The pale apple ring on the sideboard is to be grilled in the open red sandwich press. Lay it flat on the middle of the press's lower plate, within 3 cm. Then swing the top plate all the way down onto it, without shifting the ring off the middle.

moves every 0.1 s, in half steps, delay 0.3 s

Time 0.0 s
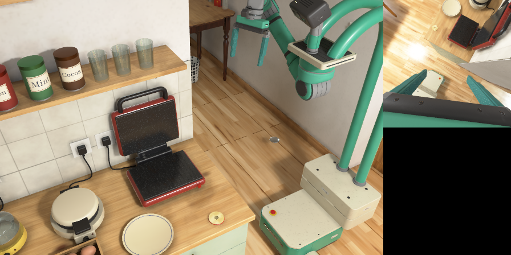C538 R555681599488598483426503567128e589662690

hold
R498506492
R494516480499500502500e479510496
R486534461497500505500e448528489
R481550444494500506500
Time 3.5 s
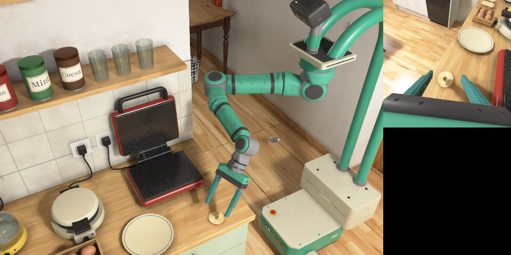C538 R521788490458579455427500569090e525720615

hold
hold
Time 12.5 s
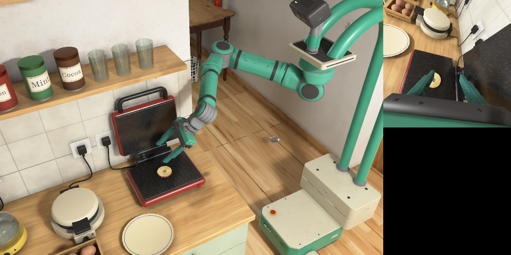C538 R464762549431573501465466587079e533696643

R496448533534500514497e501478479
R496448533532500513500e503474480
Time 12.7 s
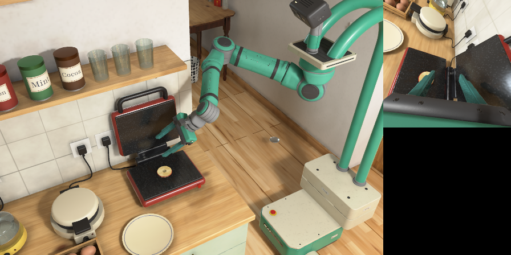C538 R463757552429570507467457584077e533689640

R497446531532500513497
R497446528534500514500
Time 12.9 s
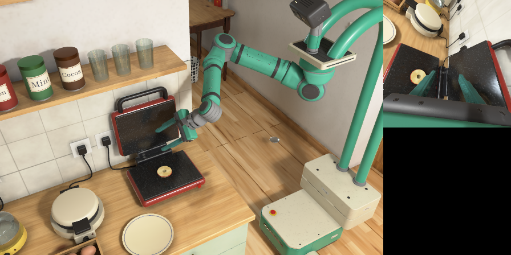C538 R463750556424563517469442576071e534684637

R496446530534500514497e506474483
R497446531534500514500e502490492
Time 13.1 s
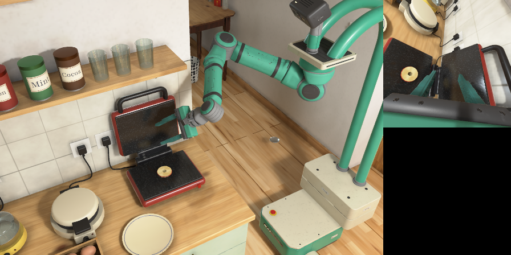C538 R463746559422558523472435570071e534682636

R497446531532500513497e505482491
R497444528532500513500
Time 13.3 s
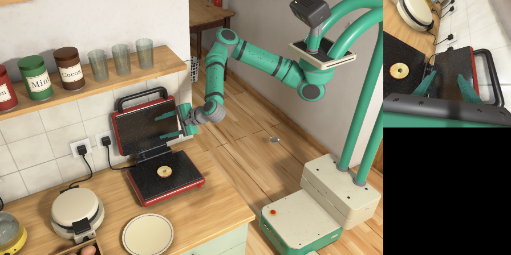C538 R462738563418549531476423559065e535677633

R494444529532500513497
R491446530532498513500e507484500
